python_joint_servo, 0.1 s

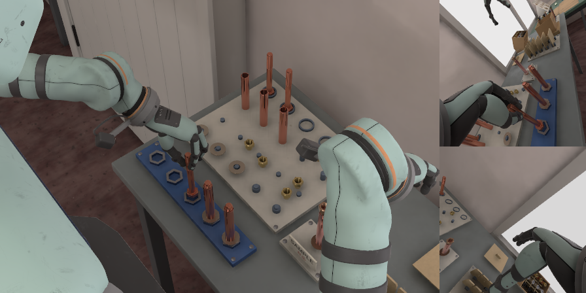R joints 31 13 -18 121 62 -142 86, 449 -130 269, 0 0 -100, 100 0 0, 81, tips 13 -10 103, 18 89 104, 3 90 105. L joints 3 54 -31 120 62 -51 14, 348 202 105, 5 -13 -99, -74 66 -12, 2, tips 12 -30 104, 21 -45 106, 5 -45 105. Torso joints 377. Base. Camera 2 -404 998, 35 52 -78, 80 -61 -4
right.servo_j([0.538, 0.222, -0.313, 2.106, 1.077, -2.476, 1.493])
right.gripper.move(0.081)
right.move_thumb(0.013, -0.010, 0.103)
right.move_index(0.018, 0.089, 0.104)
right.move_middle(0.003, 0.090, 0.105)
left.servo_j([0.054, 0.943, -0.536, 2.096, 1.079, -0.889, 0.248])
left.gripper.move(0.002)
left.move_thumb(0.012, -0.030, 0.104)
left.move_index(0.021, -0.045, 0.106)
left.move_middle(0.005, -0.045, 0.105)
torso.move(0.377)
base.move(0.000, 0.000, 0.000)

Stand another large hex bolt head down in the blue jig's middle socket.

right.servo_j([0.538, 0.222, -0.313, 2.107, 1.078, -2.477, 1.493])
left.servo_j([0.045, 0.939, -0.532, 2.103, 1.065, -0.893, 0.262])
left.gripper.move(0.000)
left.move_thumb(0.013, -0.040, 0.101)
left.move_index(0.019, -0.038, 0.103)
left.move_middle(0.005, -0.042, 0.103)
